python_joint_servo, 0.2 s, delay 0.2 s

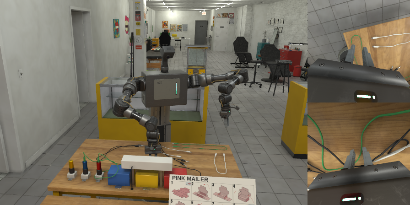R joints 80 27 -108 92 -65 -16 159, 532 -211 26, 11 -1 -99, -9 -100 0, 23. L joints 113 56 -121 129 -77 -5 -155, 423 392 204, 10 10 -99, 71 -70 0, 23. Torso joints 840. Base. Camera 2046 -579 943, -93 23 -30, 24 97 0
right.servo_j([1.388, 0.471, -1.881, 1.603, -1.141, -0.276, 2.778])
right.gripper.move(0.023)
left.servo_j([1.977, 0.985, -2.110, 2.249, -1.344, -0.079, -2.711])
left.gripper.move(0.023)
torso.move(0.840)
base.move(0.000, 0.000, 0.000)

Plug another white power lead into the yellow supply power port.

right.servo_j([1.466, 0.549, -1.897, 1.815, -1.075, -0.486, 2.708])
left.servo_j([1.974, 0.985, -2.111, 2.247, -1.341, -0.082, -2.713])
torso.move(0.841)
